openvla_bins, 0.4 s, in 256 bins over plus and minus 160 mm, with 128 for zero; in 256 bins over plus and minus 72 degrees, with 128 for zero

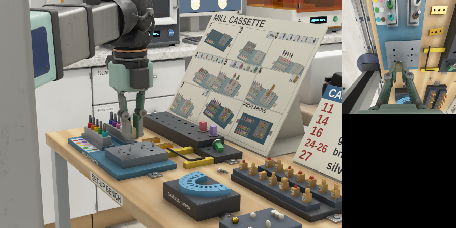R -75 30 1112, 1 97 26, 87 -13 48, 11. Camera 390, -1 -97 -25

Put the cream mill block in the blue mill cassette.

127 140 129 128 128 128 0
